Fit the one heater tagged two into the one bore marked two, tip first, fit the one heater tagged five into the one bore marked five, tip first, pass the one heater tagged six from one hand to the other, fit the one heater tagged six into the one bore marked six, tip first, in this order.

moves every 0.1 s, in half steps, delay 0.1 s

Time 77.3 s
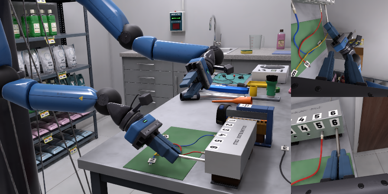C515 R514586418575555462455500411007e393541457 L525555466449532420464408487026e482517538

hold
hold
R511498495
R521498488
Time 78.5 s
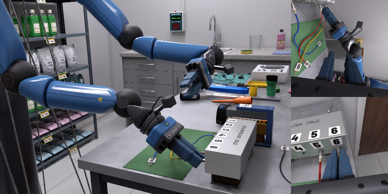C515 R528586411575555462455500411007e408537453 L525555466449532420464408487026e482517538

R504500498
hold
hold
hold
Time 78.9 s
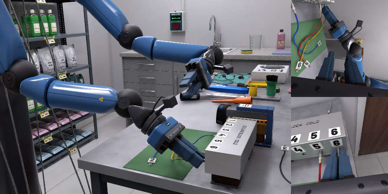C515 R528586411575555462455500411007e409537453 L525555466449532420464408487026e482517539

hold
hold
hold
hold
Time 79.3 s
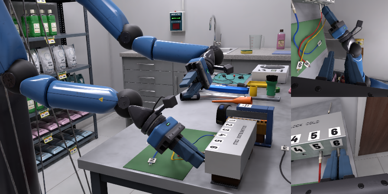C515 R528586411575555462455500411007e409537453 L525555466449532420464408487026e482517539

hold
R504498498500500500519
hold
hold
